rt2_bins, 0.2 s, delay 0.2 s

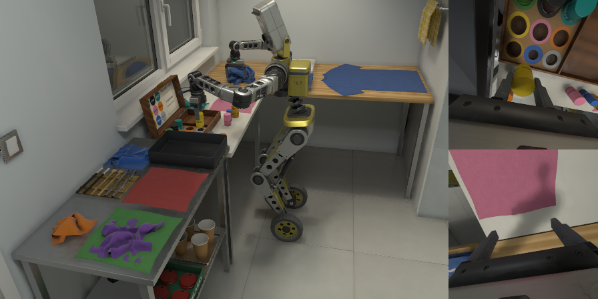R 386 -320 141, 0 0 -100, 100 0 0, 110. L 412 392 157, -1 0 -100, 0 -100 0, 41. Base. Camera -242 2148 959, 25 -84 -48, -96 -26 -5

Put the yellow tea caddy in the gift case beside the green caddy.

0 128 128 128 128 128 128 0 152 137 127 128 128 128 181 128 128 128
